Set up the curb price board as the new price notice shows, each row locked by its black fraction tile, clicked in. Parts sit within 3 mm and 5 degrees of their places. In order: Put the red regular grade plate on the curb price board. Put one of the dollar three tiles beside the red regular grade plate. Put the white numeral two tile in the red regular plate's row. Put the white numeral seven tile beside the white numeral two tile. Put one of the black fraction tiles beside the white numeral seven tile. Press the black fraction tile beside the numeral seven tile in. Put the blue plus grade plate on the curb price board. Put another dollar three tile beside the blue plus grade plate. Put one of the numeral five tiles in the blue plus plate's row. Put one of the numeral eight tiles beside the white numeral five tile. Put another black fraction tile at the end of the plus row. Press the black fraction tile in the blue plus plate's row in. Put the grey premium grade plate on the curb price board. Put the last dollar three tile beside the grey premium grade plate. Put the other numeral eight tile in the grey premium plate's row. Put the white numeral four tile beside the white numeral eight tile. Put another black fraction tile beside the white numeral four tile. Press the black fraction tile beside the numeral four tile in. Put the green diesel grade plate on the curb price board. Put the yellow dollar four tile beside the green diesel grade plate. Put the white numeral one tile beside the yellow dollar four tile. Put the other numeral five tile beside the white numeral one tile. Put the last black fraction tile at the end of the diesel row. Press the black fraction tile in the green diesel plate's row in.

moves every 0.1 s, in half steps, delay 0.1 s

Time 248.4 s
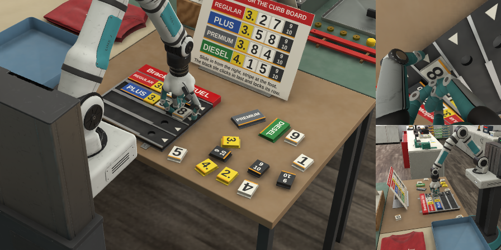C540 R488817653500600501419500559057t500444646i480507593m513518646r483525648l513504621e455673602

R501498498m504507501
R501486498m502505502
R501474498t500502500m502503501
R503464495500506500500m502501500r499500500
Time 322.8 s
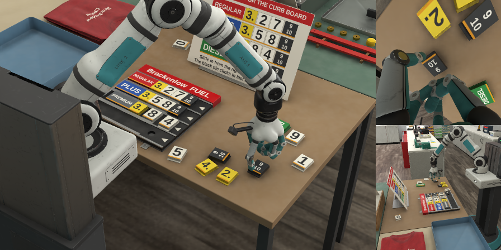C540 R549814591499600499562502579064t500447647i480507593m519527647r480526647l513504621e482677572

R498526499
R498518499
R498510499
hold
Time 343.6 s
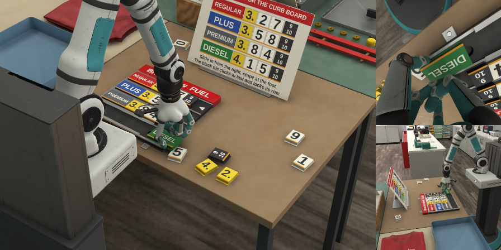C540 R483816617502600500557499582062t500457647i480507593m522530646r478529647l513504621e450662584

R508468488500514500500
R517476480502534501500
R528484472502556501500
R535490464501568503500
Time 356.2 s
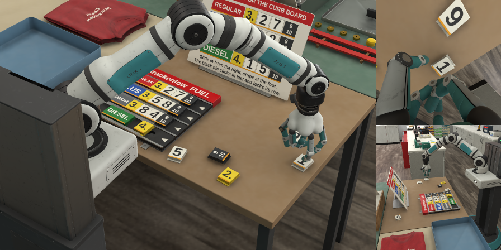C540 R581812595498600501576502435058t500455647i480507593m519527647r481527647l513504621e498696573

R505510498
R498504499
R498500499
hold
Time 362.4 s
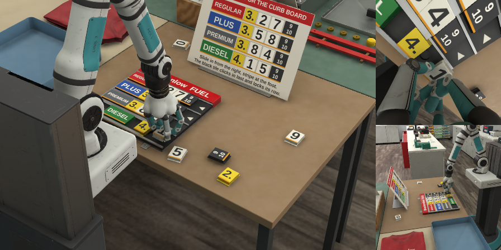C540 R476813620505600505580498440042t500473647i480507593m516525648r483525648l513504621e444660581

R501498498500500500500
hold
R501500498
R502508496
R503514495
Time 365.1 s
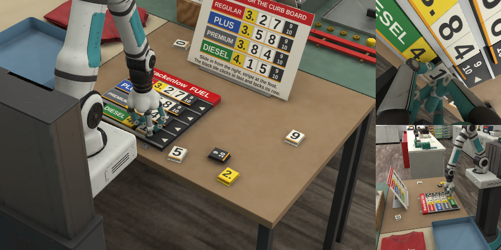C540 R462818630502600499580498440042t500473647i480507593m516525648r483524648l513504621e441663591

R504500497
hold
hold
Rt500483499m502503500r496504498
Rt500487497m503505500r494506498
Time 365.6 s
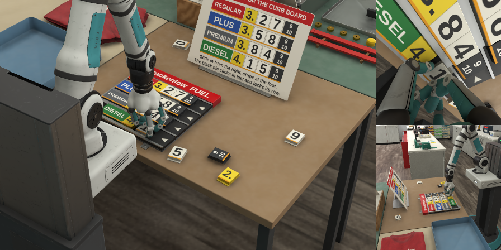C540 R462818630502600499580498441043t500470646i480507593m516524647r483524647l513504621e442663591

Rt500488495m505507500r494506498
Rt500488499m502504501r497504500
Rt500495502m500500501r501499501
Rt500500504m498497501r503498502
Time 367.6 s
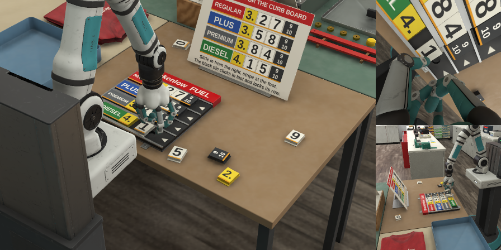C540 R471808622501600500585499447055t500459647i480507593m518526647r481526647l513504621e440659580

R574508430501482503500
R565518435500484500500
R547522448500488500500
R530524464500492500500
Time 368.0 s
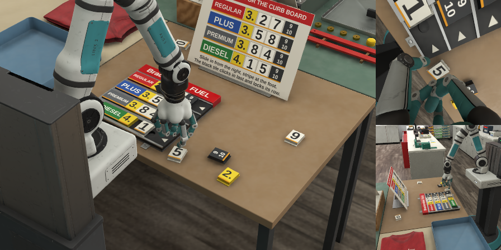C540 R487811607498600501591502459055t500459647i480507593m518526647r481526647l513504621e449660575

R515520481
R505514491498498499500
hold
hold
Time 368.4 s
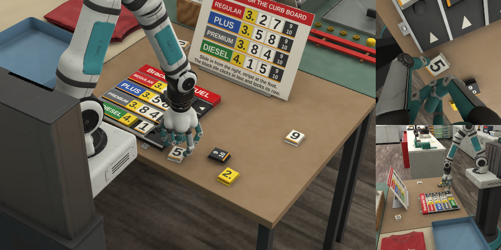C540 R489815604498600501592502461055t500459647i480507593m518526647r481526647l513504621e453661577

hold
R498510499
R498522499501498498500
R498526499
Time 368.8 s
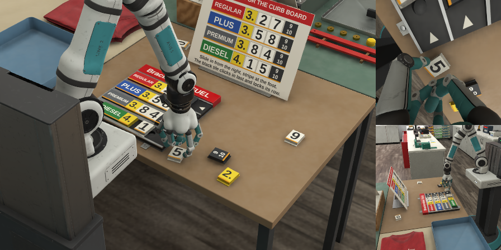C540 R489817604499600501592501461055t500459647i480507593m518526647r481526647l513504621e455662578

R498526499
R500518500
R501510498
hold
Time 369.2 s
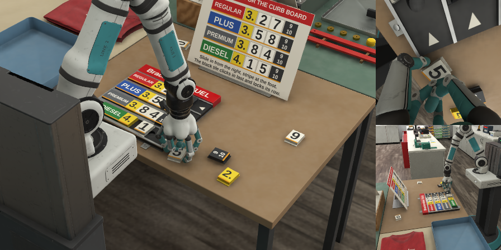C540 R489821605499600501592501461055t500459647i480507593m518526647r481526647l513504621e458664581

R499500497
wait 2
Rt500511500m498497500r503497500
Rt500517500
Rr502497500
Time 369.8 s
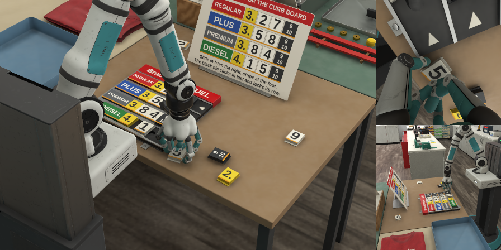C540 R488822604499600501592501461049t500465647i480507593m518525647r482525647l513504621e458664581

Rt500509500
Rt500512497m499497498r501496499
Rt500516495m499495497r502493499
Rt500519492m499492496r502491498
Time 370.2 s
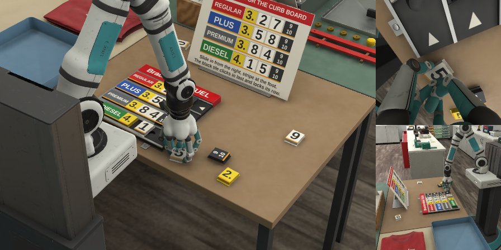C540 R488821604499600501592501461044t500473648i480507593m517526648r483526647l513504621e458664581

Rt500521489m499489495r503488496
Rt500521487m499485494r504484494
Rt500520488m499482494r504482493
hold
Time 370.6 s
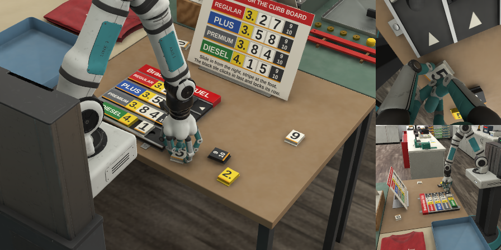C540 R488821604499600501592501461044t500475647i480507593m517527647r483527648l513504621e458664581

hold
R500480500
R497460501
R492446507500504500500
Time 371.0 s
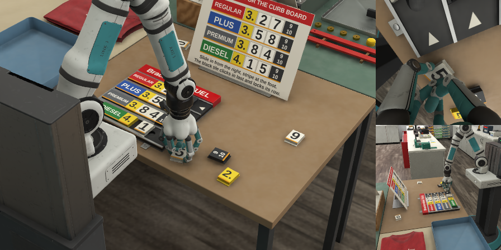C540 R489820605499600501592501461043t500474647i480507593m518525647r484526647l513504621e457664580

R482444518501510498500
R463464542504520497500
R446490560506528497500
R449508559505526498500
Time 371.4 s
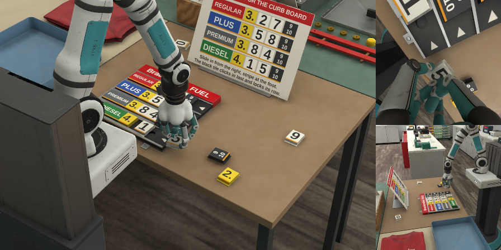C540 R483810611501600502587500451043t500474647i480507593m518525647r484526647l513504621e445659576

R464514544505520498500
R481514524504512500500
R494510508
R500504500
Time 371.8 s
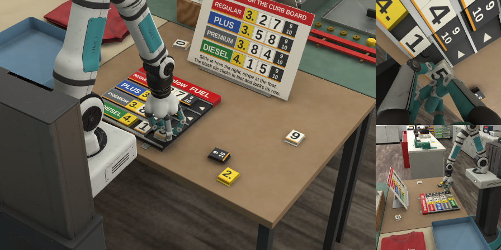C540 R476812619503600505581500441043t500474647i480507593m518525647r484526647l513504621e444659580

hold
hold
R499508497500504500500
R499514497499506502500
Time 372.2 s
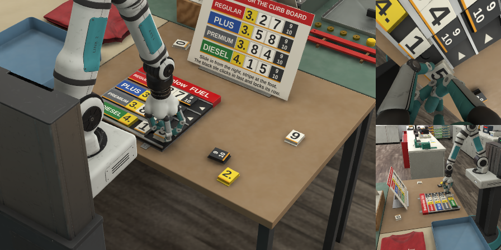C540 R476813620503600505580501440043t500474647i480507593m518525647r484526647l513504621e445660581

R498514499
R499512502
R496508500
R493504501
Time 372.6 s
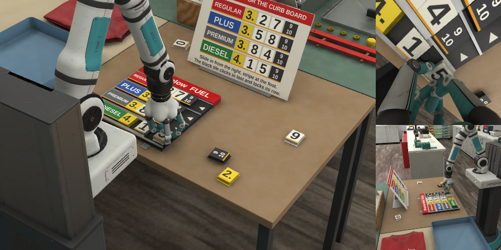C540 R475817620502600505579501439043t500474647i480507593m518525647r484526647l513504621e447662584

R490500502
R487500503
R485500508495500502500
R481502515490500506500
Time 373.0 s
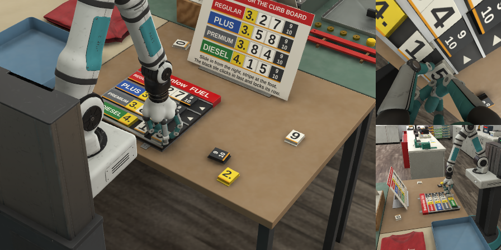C540 R473817621502600505579501439043t500474647i480507593m518525647r484526647l513504621e447662585

R475504518492500507500
R473502522495500504500
R475500518
R478500516
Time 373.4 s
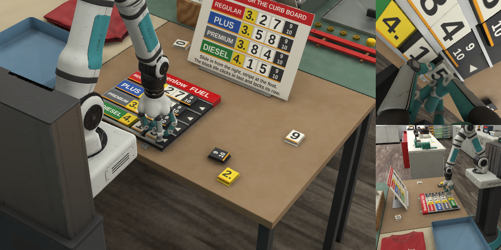C540 R468818625499600499579500439043t500474647i480507593m518525647r484526647l513504621e446663589

R483500511
R486500509
R491500504
hold
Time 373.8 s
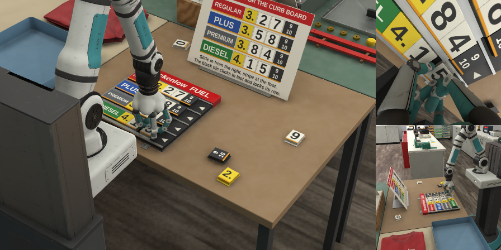C540 R464818628498600499579500439043t500474647i480507593m518525647r484526647l513504621e444663590

hold
hold
hold
Rt500483499m502502500r495501499
Rt500488497m503503500r492501498
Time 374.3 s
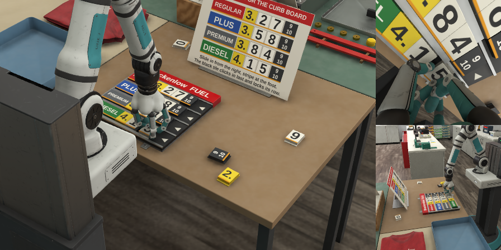C540 R464818628498600499579501439044t500471647i480507593m518525646r483525647l513504621e444663590

Rt500489495m504505500r490503498
Rt500483498m502504501r496503500
Rt500483501r502501501
Rt500483503m498500501r507500502
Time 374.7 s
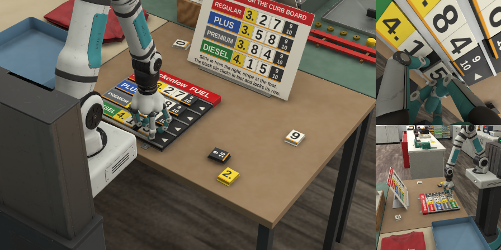C540 R464818628498600499579500439063t500453643i480507593m521528647r477527646l513504621e444663591

Rt500490504m497499501r508499502
Rt500489505m495497501r503499501
Rt500490505m496496500
Rm500498499r498499499
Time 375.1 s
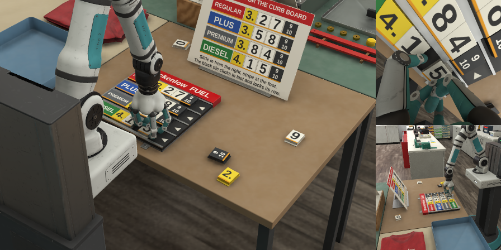C540 R464817628498600499579501439059t500451648i480507593m517526648r482527647l513504621e444663590

Rt500489502m502500499
Rt500489499
R497500501t500488497
R497490501t500488494m501501500
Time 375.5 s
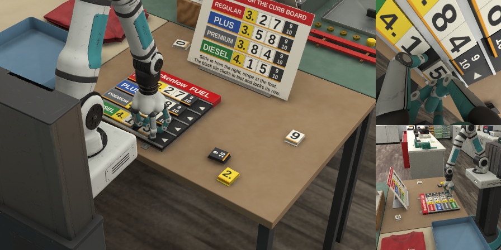C540 R464817628498600499579501438059t500451647i480507593m519526647r481526646l513504621e444663590

R497476501t500488494
R501464498500494500500t500490496
R507462495500484500500t500501501
R520470488500466500500t500508504
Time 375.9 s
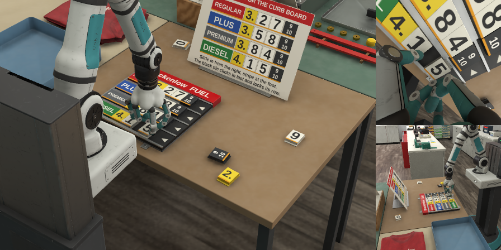C540 R465811628498600499582501443067t500441642i480507593m519526647r481526646l513504621e441660584

R531484484500448500500t500509505
R539492482502434501500
R542492479502426501500t500503501
R543492477501424498500t500502500
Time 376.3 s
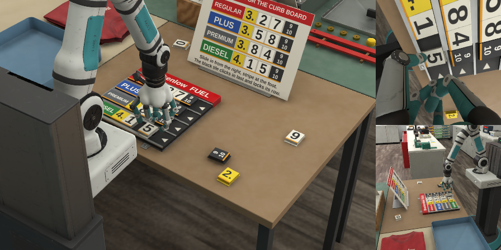C540 R472808624498600499599502486061t500450647i480507593m519526647r481526646l513504621e442659581

R543492477501424498500
R542494479500424500500
R542496479500424500500
R542496479500424500500
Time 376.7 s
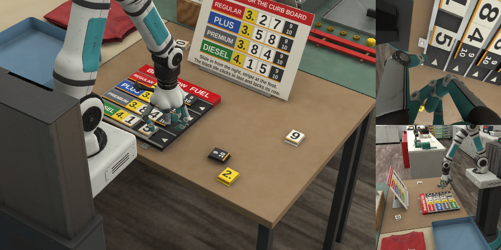C540 R480807620499600499593501536060t500451646i480507593m519526647r481526646l513504621e444659579

R542496479501424498500
R541496478501422498500
R541498476500422500500
R541500476500424500500
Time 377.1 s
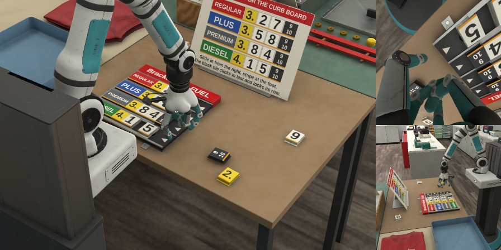C540 R491807615500600499552501585060t500451646i480507593m519526647r481526646l513504621e449660578

R542502479500424500500
R542502479499424497500
R542502479499424497500
R541502478500424500500
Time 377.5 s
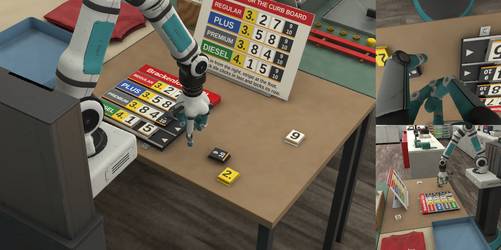C540 R500807611500600499497501600060t500451646i480507593m519526647r481526646l513504621e453661577

R541504478500424500500
R542504479499424497500
R541506478499424497500
R540508480498428499500
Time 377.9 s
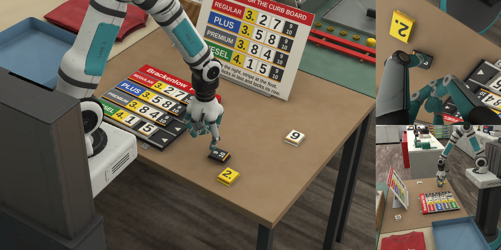C540 R509809607501600500443501582060t500451646i480507593m519526647r481526646l513504621e458663576

R536510483498434499500
R528512485500448500500
R517514489500466500500
R507512495501484498500
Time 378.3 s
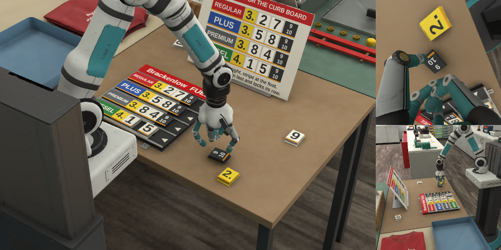C540 R516812604501600499416501555060t500451646i480507593m519526647r481526646l513504621e464666577

R501506498499494497500
R499502497
R499500497500500500500
hold
